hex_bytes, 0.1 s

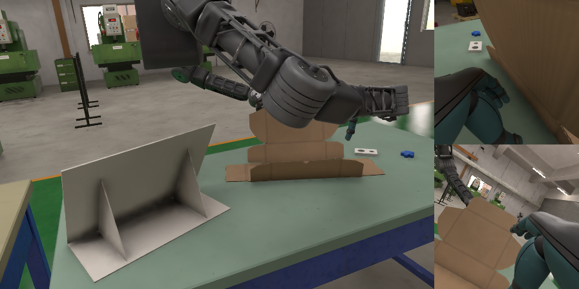R 364 298 959, -16 81 56, -2 -57 82, 96, tips 15 -25 116, 21 117 119, 4 119 117, -12 119 113. L 211 462 1241, -20 82 -54, -97 -8 23, 55, tips 15 -12 125, 21 -82 125, 4 -82 125, -12 -82 122. Base. Camera 521, -2 35 94, 100 7 0

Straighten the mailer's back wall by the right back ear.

8008008008008008000008008008008008008008008008008008008008008008008008008006D08008008008008008008008008008008008008BB81F88B
